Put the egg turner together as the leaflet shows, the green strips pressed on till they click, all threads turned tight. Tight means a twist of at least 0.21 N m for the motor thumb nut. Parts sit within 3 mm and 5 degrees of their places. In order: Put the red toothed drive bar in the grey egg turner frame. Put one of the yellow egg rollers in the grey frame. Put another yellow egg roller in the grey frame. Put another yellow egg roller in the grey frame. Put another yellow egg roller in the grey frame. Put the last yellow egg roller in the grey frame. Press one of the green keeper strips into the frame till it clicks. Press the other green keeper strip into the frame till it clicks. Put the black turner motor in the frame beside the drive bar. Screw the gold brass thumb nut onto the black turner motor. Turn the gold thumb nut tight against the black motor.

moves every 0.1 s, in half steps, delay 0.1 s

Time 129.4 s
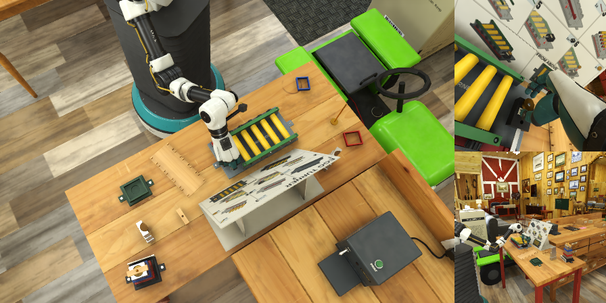C569 R510814363499600501566501425033t515523625i524571625m507571625r490541566l479539560e448803434

R500494503501438496500
R498494503500456497500
R499494502501474498500t500501499
R499496502501486498500
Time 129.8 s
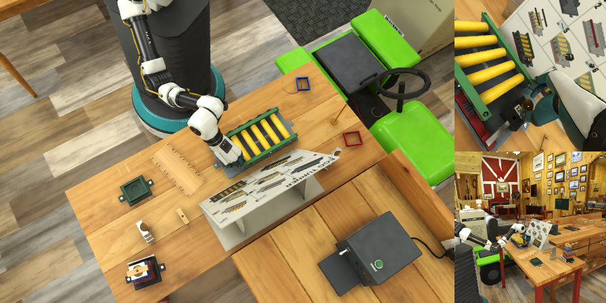C569 R510814363500600500587500451033t515522625i524571625m507571625r490541566l479539560e443799429

hold
R499496502500500500500t499502500
Rt499502500
Rt499500500i500494500m500494500
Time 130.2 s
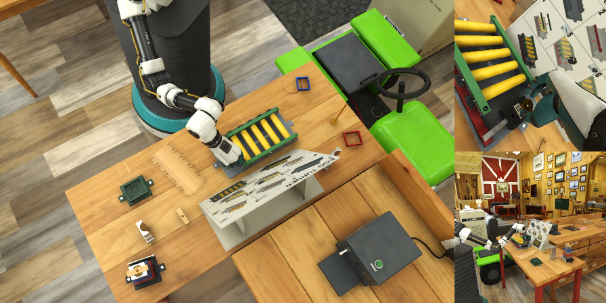C569 R510814363500600501589500454034t516522624i524571625m507571625r490541566l479539560e443799428

Rt500504500i500497500m500498500
Rt500515497i499494499m499494498r500500498l500501498
Rt502528492i498490497m499491496r500500497l501500497
R500496503t503536486i498485495m499486494r500500497l501500497
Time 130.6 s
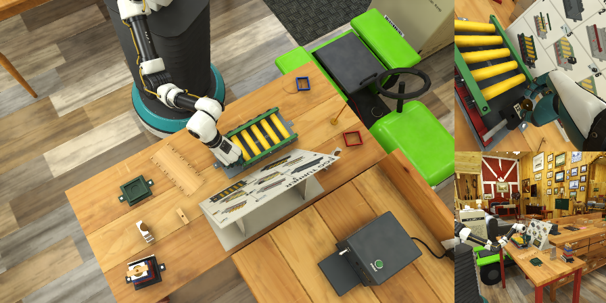C569 R510814363500600501589501454026t516524624i524565625m506565624r490541565l479539559e443799428

Rr500500497l501500497
R504494501498502499500t502534486i499488496m500488495r500500497
R500494500498510499500r500500497l500500498
R494496501498522499500m500488495r500500497l500500498
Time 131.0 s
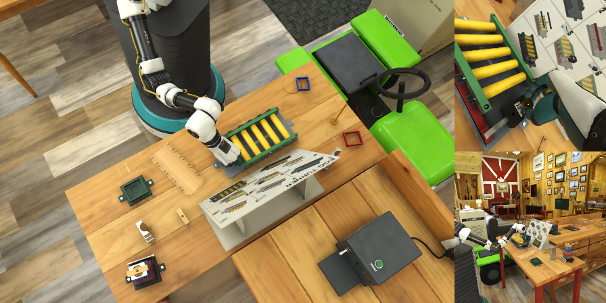C569 R510814363500600501587501451017t517529624i524560624m506562623r490540561l479539555e442799429

R494496501497542500500m499487495l500500498
R496496499499562502500m499486494r500501497l500501498
R497498500500572500500
R496498499500572500500
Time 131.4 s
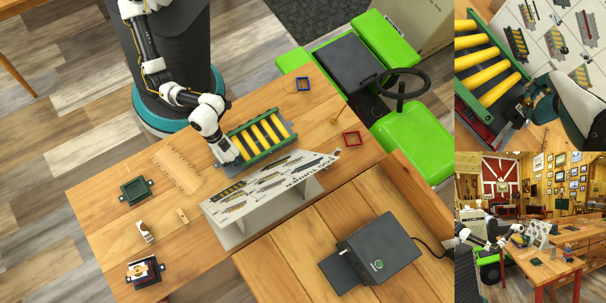C569 R510814364500600501567500426017t512530623i524559624m507564624r490541558l479540553e447804434

R496496499499574502500t510532486m498483492r500501498l500501499
R494496498498570503500
R494496498499546502500t515532486i497492496m498481491l500501499
R494496498499520502500i497491496r499501499l500501499
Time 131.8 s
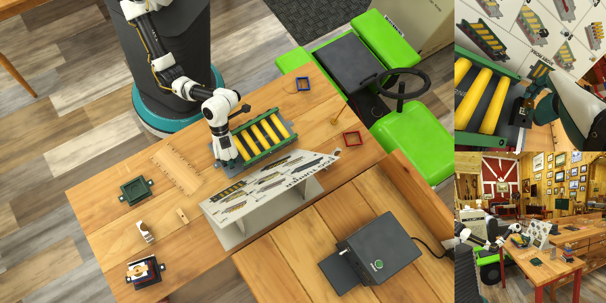C569 R510814364501600500525500403015t507531622i525558624m505565624r490542556l478541552e456804439

hold
Rt517531487i497489496
Rt514524491i497492497m500486494
Rt505508498i499497499m500495498
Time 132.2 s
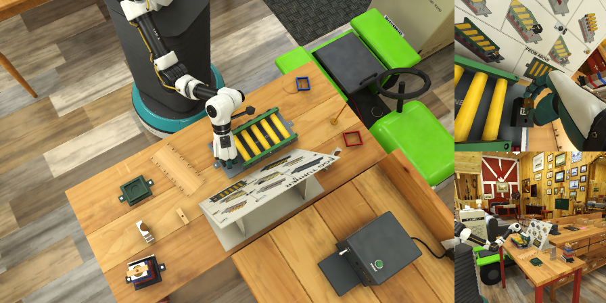C569 R510814363500600500522500403016t509531623i525559624m506565624r490542556l478542551e457804439

Rt499499500i500501500m500501500
Rt499497500i500503500m500503500
Rt500496500i500505500m500505500
Rt504490501i500511501m500509501r500499504l500500503
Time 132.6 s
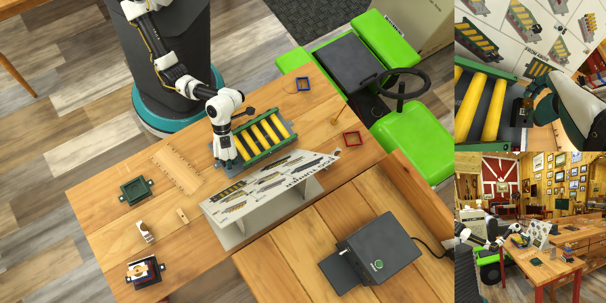C569 R509814363500600500521500402022t508527623i525563624m506567624r490542556l478542551e456804439

Rt506491501i500513501m500506501l501498505
Rt505494501i499508501r500498507l501497505
Rt503499500l501498504
Rt502501500r500500504l500500503
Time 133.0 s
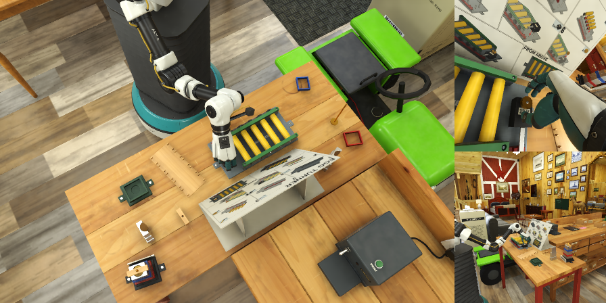C569 R509814363500600500521500402040t513519624i525574625m506574625r490540562l479539556e457804439

R498494503r500500502l500500502
R498478503i499500500r500500502l500500502
R498460503501500498500r500500502
R491446506502506490500
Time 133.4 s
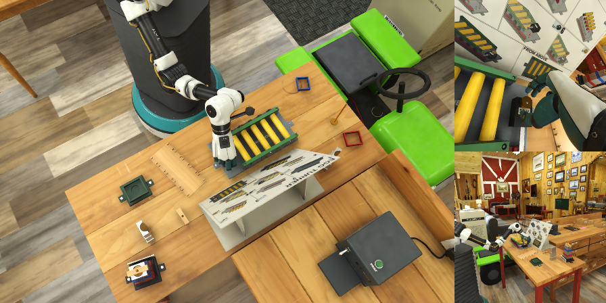C569 R509812363500600500521500402039t515520624i524574625m506574625r490540565l478539559e457803438

R480442508503512478500r500500501
R463448511503520463500
R452452513505528450500
R450456512503532443500
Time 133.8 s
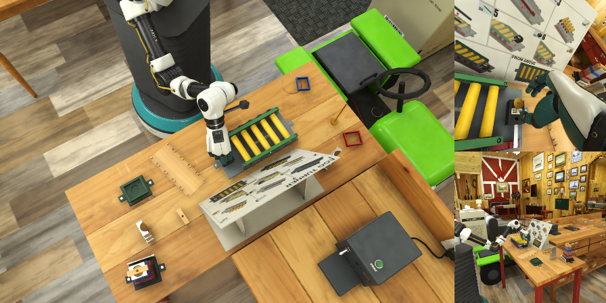C569 R504801364520598501510499401039t515520624i523574625m506574625r490540566l478539559e444804433

R454456510500534444500
R460456509496534446500
R464456506493534447500
R469460505492532453500
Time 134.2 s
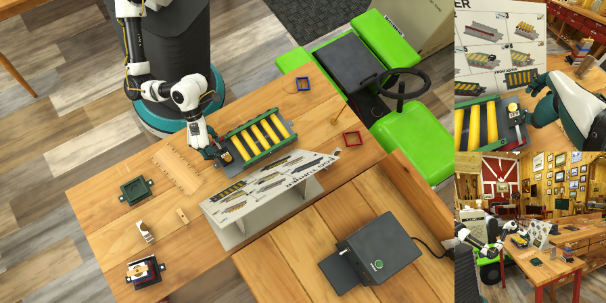C569 R495791365560579488481499402039t515520624i523574625m506574625r490540566l478539559e415803428

R475464507491526460500
R484472506493520471500
R491480506495514479500
hold
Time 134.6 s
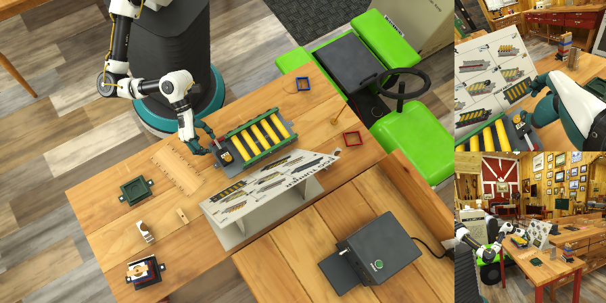C569 R492785365573563474466500406039t515520624i523574625m506574625r490540566l478539559e402799428

R499494502
hold
hold
hold
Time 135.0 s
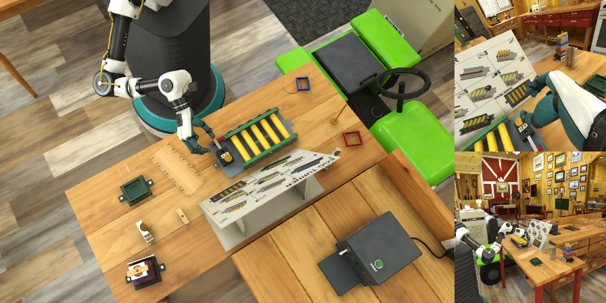C569 R492784365574562473465500406039t515520624i523574625m506574625r490540566l478539559e401798428

hold
R502496504
hold
hold
hold
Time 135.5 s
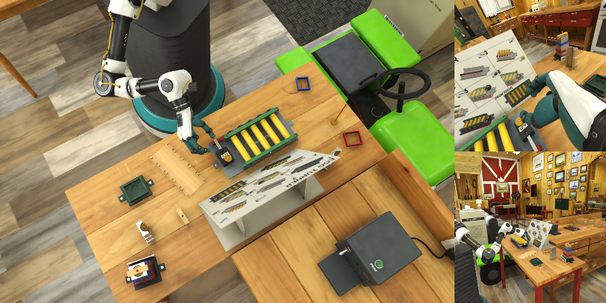C569 R492784365574562473465500406039t515520624i523574625m506574625r490540566l478539559e401798428

hold
hold
hold
hold
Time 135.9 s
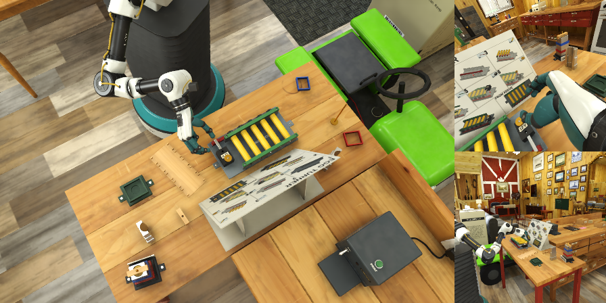C569 R492784365574562473465500406039t515520624i523574625m506574625r490540566l478539559e401798428

hold
hold
hold
hold
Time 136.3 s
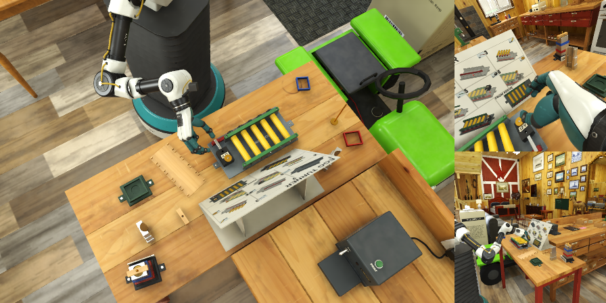C569 R492784365574562473465500406039t515520624i523574625m506574625r490540566l478539559e401798428

done
